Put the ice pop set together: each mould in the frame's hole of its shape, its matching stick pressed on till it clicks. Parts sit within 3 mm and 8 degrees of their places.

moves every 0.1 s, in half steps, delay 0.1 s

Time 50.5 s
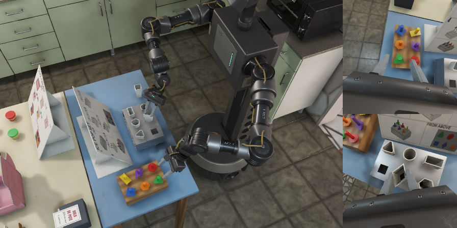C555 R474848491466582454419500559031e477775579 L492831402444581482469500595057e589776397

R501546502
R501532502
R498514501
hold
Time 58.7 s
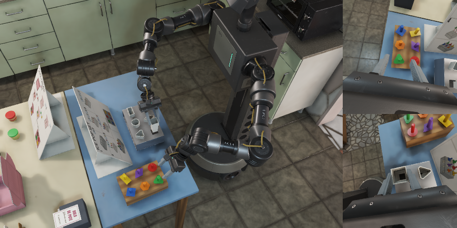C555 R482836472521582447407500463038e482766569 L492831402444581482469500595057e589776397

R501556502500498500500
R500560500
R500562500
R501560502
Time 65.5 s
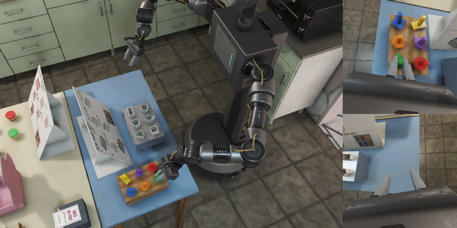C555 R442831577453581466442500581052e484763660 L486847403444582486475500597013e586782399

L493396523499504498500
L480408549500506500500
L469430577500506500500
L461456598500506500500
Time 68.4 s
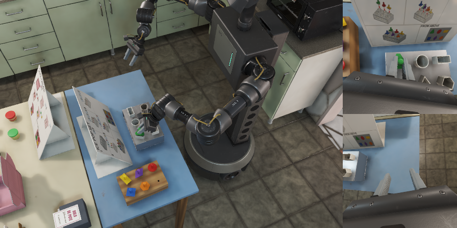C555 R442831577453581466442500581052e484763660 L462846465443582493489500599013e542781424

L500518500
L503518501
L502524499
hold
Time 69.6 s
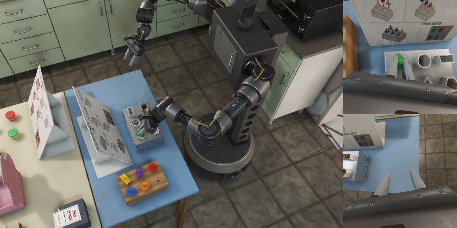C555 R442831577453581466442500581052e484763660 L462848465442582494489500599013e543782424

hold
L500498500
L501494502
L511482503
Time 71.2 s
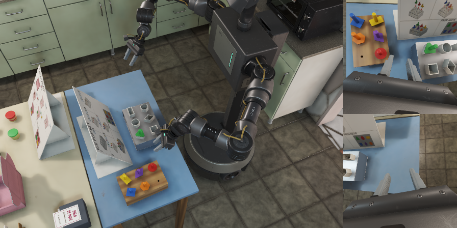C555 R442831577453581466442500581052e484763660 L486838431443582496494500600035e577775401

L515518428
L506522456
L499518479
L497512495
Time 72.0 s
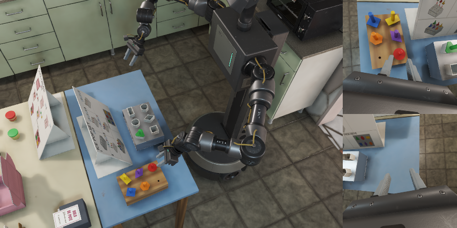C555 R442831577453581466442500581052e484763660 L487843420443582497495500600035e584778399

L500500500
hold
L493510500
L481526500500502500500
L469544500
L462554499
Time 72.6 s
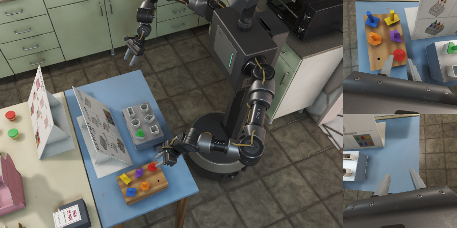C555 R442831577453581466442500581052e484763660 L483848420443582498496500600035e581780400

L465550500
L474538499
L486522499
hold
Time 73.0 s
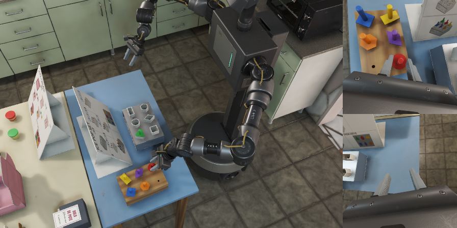C555 R442832577453581466442500581052e484763660 L479855420443582498496500600035e576784403

hold
L500500500
hold
L500500500500500500471
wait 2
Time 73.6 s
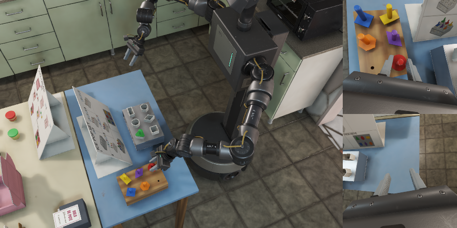C555 R442831577453581466442500581052e484763660 L479855420443582498496500600027e576785403

hold
hold
hold
L500496500
L500480500
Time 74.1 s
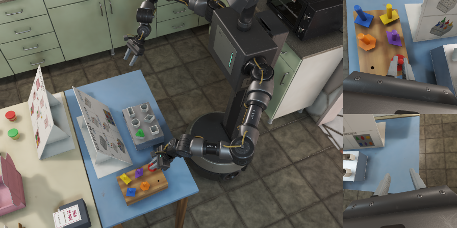C555 R442831577453581466442500581052e484763660 L479855420443582498496500600013e576784403

L500458500
L500428500
L497406502e499450494
L486398515e482446501
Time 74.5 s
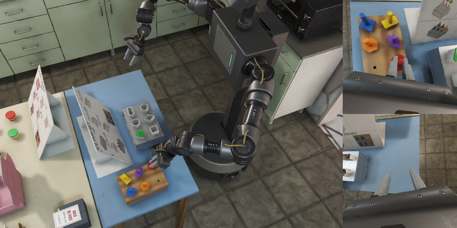C555 R442831577453581466442500581052e484763660 L478843420443582498496500600013e576779402

L472404531500502500500e462446511
L448428557
L430454574
L416476590500502500500
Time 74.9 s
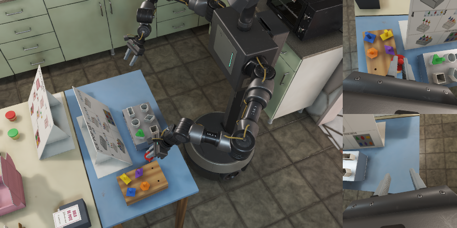C555 R442831577453581466442500581052e484763660 L472829427443582498497500600013e565771406

L416492593
L421498597500504500500
L430500601
L441500608
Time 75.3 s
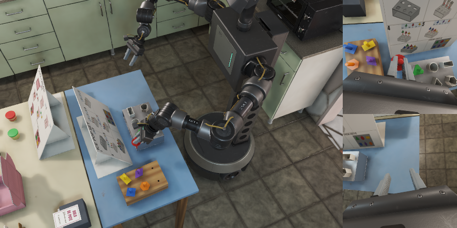C555 R442832577453581466442500581052e484763660 L456827446443582500499500600013e547770418

L454500614498502501500
L482498618
L510500618500502500500
L528502605500502500500
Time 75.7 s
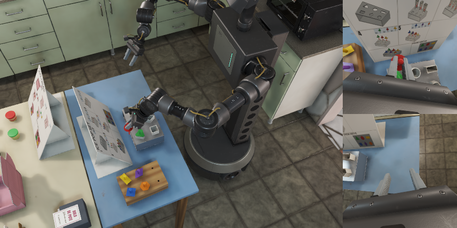C555 R442832577453581466442500581052e484763660 L449827468443582499500501600013e535770431

L533506585
L526508559500502500500
L516510535
L505508513
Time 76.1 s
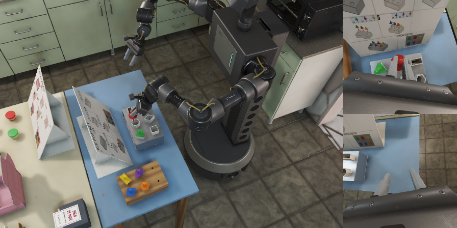C555 R442831577453581466442500581052e484763660 L454829484443582500501501600013e531770436

L502504503
hold
hold
hold
L501518502
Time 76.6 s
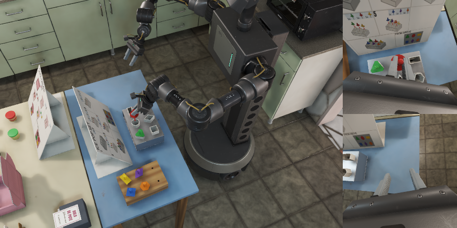C555 R442831577453581466442500581052e484763660 L454829484443582500501500600013e531771436

L501536502
L501554502
R500500500 L501556502
L501558502
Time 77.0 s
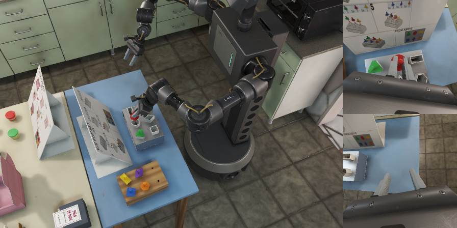C555 R442832577453581466442500581052e484763660 L455838485443582500501501600013e531777436

L502552499e504526500
L502542499
L500528500
L500522500
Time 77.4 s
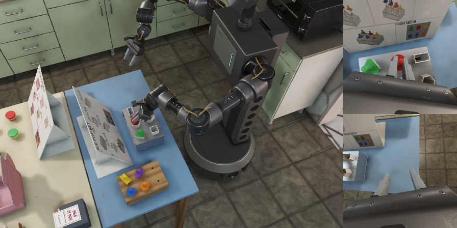C555 R442832577453581466442500581052e484763661 L455847485443582500501501600013e532781436

L500518500
L503518501
L503524501
hold
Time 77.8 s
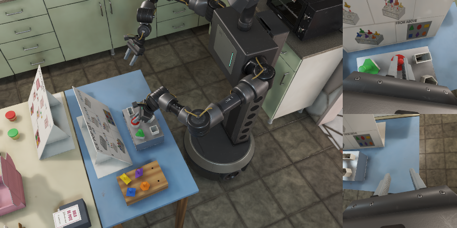C555 R442831577452581466442500581052e484763660 L455848485441581500501501600013e533782436

hold
L500512500
L502502499
L502500499
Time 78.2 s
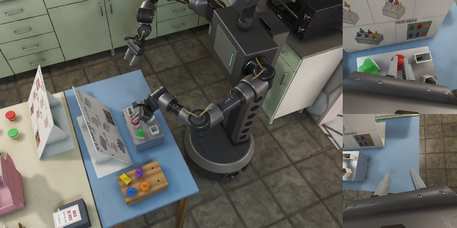C555 R442832577453581466442500581052e484763661 L455848485442582500501500600013e532782436

hold
hold
L501500502500500500522
hold
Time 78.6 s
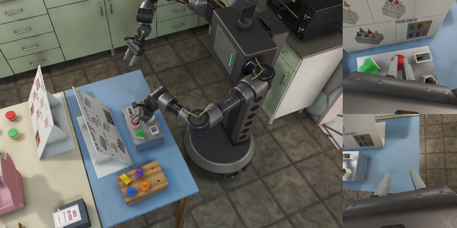C555 R442831577453581466442500581052e484763661 L455848484443582500501500600014e532782436

hold
hold
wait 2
L502496499
L513480499
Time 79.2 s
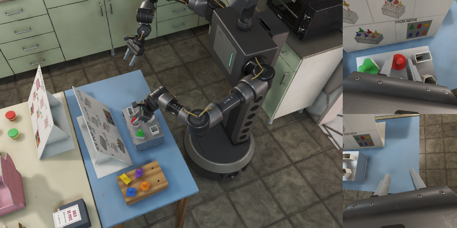C555 R442831577453581466442500581052e484763661 L455848485443582501501500600035e532782436

L526462496
L536448490
L539446476500498500500
L534454444500494500500
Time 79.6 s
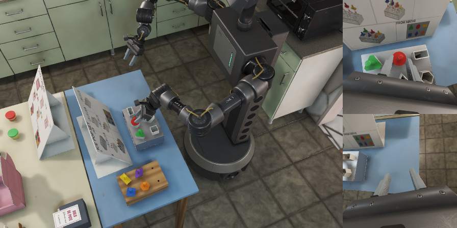C555 R442832577453581466442500581052e484763661 L460840484442582501501500600035e535777432

L524468411500490500500
L514486387501488502500
L507496379501488502500
L500500376499488503500
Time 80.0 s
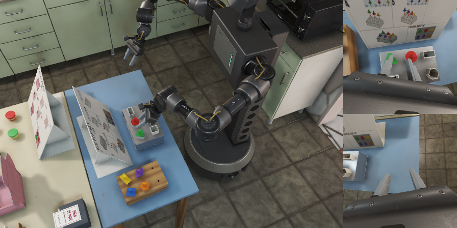C555 R442832577453581466442500581052e484763661 L464835464442581497494500600035e545775420

L496498377499488503500
L492500379499488503500
L488500379499488503500
L483500379499488503500
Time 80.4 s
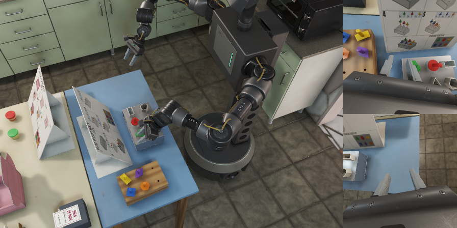C555 R442831577453581466442500581052e484763661 L463835440441580492486500599035e555776412

L481500379499488503500
L477506381499488503500e515498491
L476514386499488503500e507500496
L475526408499490503500
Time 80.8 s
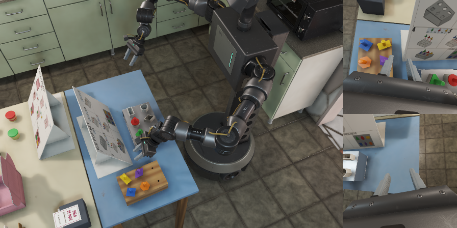C555 R442831577452581466442500581052e484763661 L458836417441580487478500598035e559775410

L478538432499492503500
L484538461
L492528484
L496516498
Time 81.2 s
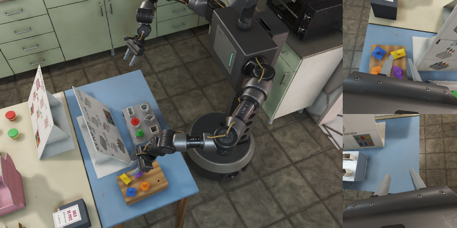C555 R442832577453581466442500581052e484763661 L455843407441579485475500597035e557779411

hold
hold
hold
hold
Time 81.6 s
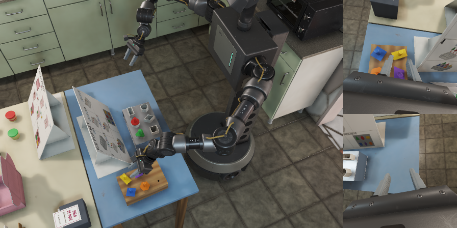C555 R442832577453581466442500581052e484763661 L455844407440579485475500597035e557779411

L487516498
L472532496500498500500
L462548495
L460548491
L470542492
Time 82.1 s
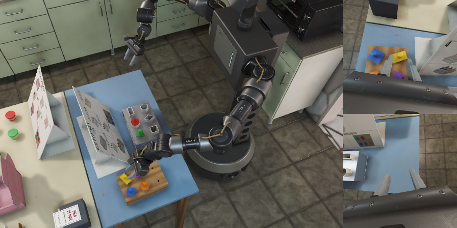C555 R442832577453581466442500581052e484763661 L449851406441579484474500597035e551783417

L480526493
L491512496
L497504499
hold
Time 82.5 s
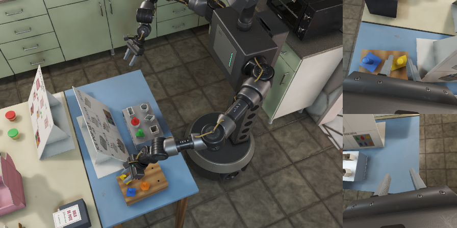C555 R442831577453581466442500581052e484763660 L446855405441579484474500597035e547785420

hold
L500500500500500500471
hold
hold
hold
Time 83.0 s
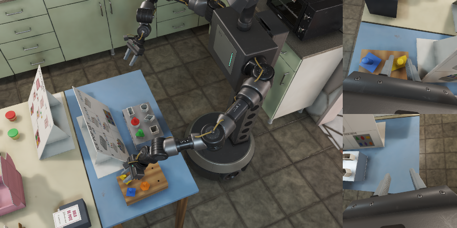C555 R442832577453581466442500581052e484763661 L446855405441579484474500597014e547785420

hold
hold
L500490500
L500472500
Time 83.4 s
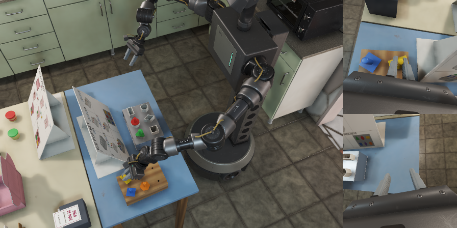C555 R442832577453581466442500581052e484763661 L446855405441579484474500597013e547785420

L500446500
L500424500
L499404505500502500500
L498394515500504500500
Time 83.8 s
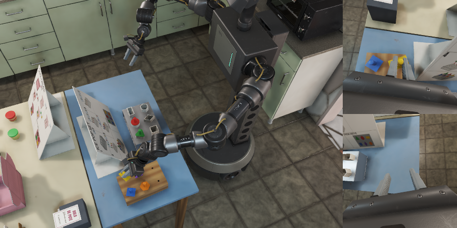C555 R442832577453581466442500581052e484763661 L446841405440579484474500597013e548778418

L497398537500508500500
L491410563499510498500
L489434591501512497500
L483456608502514499500
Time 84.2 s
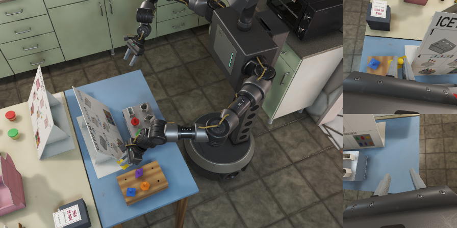C555 R442831577453581466442500581052e484763661 L444823419440579489481500598013e547768418

L484478617500514500500
L483492620500514500500
L486498620500512500500
L488500619502512499500
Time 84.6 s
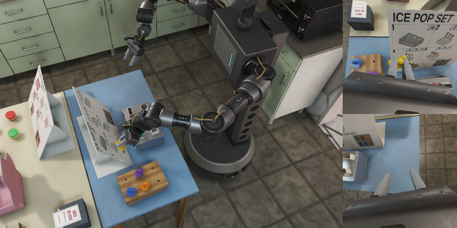C555 R442832577453581466442500581052e484763661 L441821442439579494490500599013e541767423

L489500621500514500500
L492500622500514500500
L494500622500514500500e461494544
L499500622502514499500
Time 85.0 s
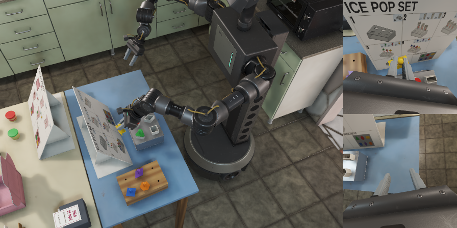C555 R442831577453581466442500581052e484763660 L439821465439579499499500600013e534767432

L505500621500514500500
L512500621500514500500
L520502619500512500500
L530506615502512499500
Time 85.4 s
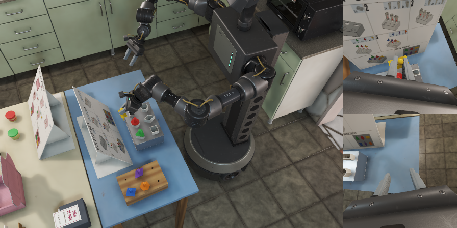C555 R442832577453581466442500581052e484763660 L441821486439579504507500600013e528767441

L533518602500512500500
L528532577500510500500
L520540549
L510536524
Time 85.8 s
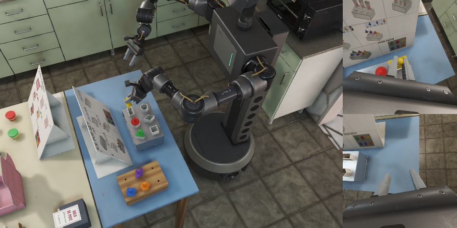C555 R442832577453581466442500581052e484763661 L447827502439579508513500599013e525771447

L502522508
L501510502
hold
hold
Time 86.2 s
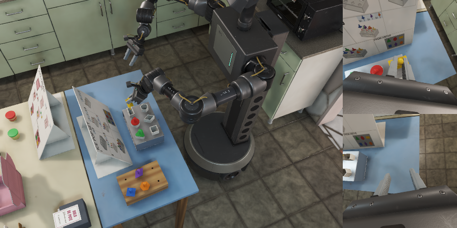C555 R442831577453581466442500581052e484763661 L447829503439579508513500599013e524773447

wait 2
L501516497
L502534499500502500500
L502554499
L502558499
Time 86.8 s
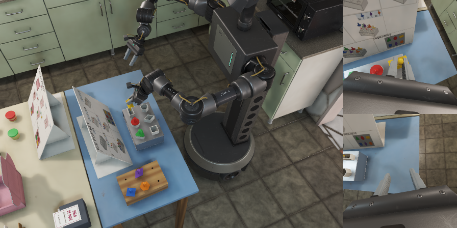C555 R442832577453581466442500581052e484763661 L447835503440579509514500599013e525776447

L502558499
L502552499
L500546500
L500542500
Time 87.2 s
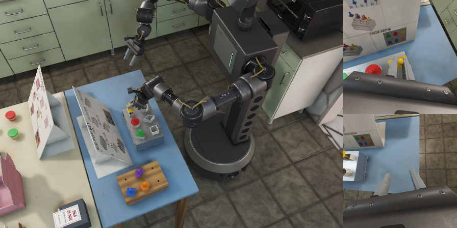C555 R442831577452581466442500581052e484763661 L447843503439578509514500599013e526783447

L500530500
L500524500
L502524499
L502522499
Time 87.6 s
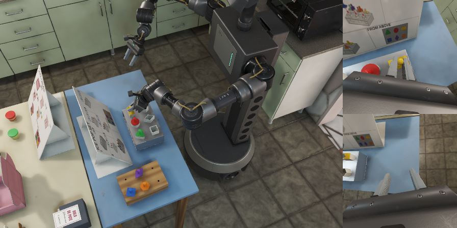C555 R442831577453581466442500581052e484763661 L447848503439579509514500599013e526785447

L502522499
hold
L500512500
L500502500
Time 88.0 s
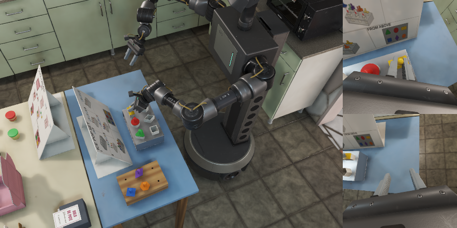C555 R442831577452581466442500581052e484763661 L447848503438578509514500599013e526785447

L500500500
hold
L502500499
hold
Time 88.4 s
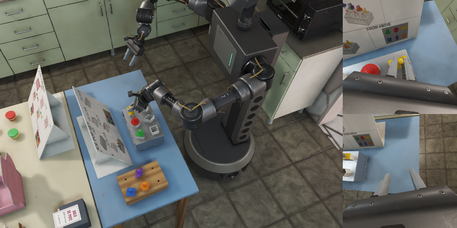C555 R442832577453581466442500581052e484763661 L447848503439579509514500599013e526785447

hold
L500500500500500500522
hold
hold
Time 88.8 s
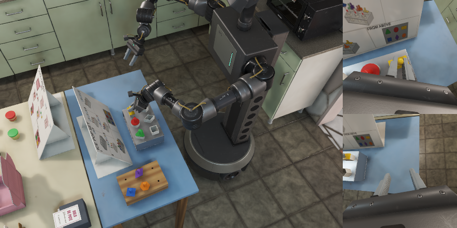C555 R442831577453581466442500581052e484763661 L447848503439579509514500599027e526785447

hold
L500498500
L511484498
L526464496
